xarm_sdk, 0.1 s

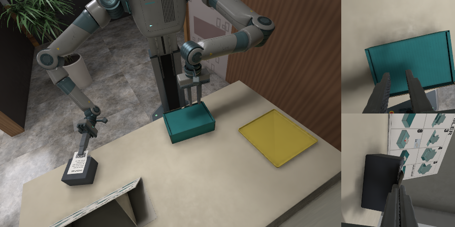R 615 -564 78, 98 -16 -11, 10 -2 99, 0. L 568 43 197, 0 0 -100, 1 -100 0, 30. Base. Camera 1138 -107 790, -67 3 -74, 20 97 -14
right.set_servo_cartesian([614.6, -563.7, 78.5, 96.1, 0.1, 80.6])
right.set_gripper_position(0)
left.set_servo_cartesian([568.4, 43.0, 196.7, -179.7, 0.0, 0.6])
left.set_gripper_position(201)
base.move(0.0, 0.0, 0.0)

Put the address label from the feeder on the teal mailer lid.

right.set_servo_cartesian([608.0, -562.5, 90.3, 96.0, 0.1, 80.6])
left.set_servo_cartesian([568.6, 43.1, 196.5, -179.8, 0.0, 0.6])
base.move(0.0, -0.1, 0.0)
